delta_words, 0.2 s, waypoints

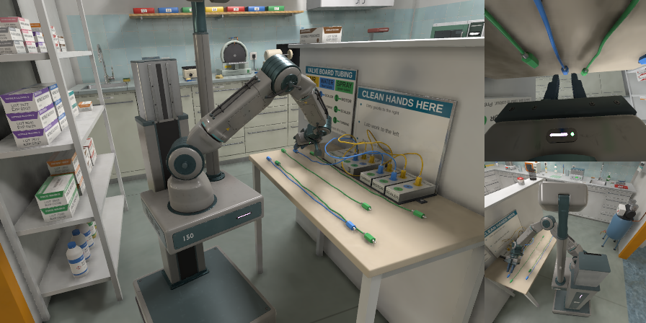R 241 450 1267, -25 64 72, -94 0 -33, 24. Base. Camera 1193, -2 37 93, 100 5 0

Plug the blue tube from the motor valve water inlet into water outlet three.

R left 5 down 12 away 13 tipaway 0 B500500500
